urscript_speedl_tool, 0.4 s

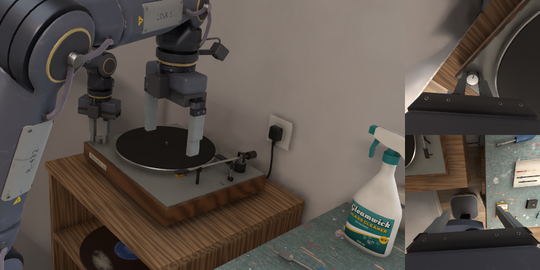R -24 316 731, 0 100 0, 66 0 -75, 110. L -245 554 1215, 0 100 0, 98 0 -22, 26. Camera 633, 4 39 92, 99 -10 0

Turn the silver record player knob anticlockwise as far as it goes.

speedl(in_tool([0.000, 0.001, 0.000, 0.00, 0.00, 0.00]), a=5) # right
rq_move(0) # right
speedl(in_tool([0.000, 0.000, 0.000, 0.00, 0.00, 0.00]), a=5) # left
rq_move(163) # left
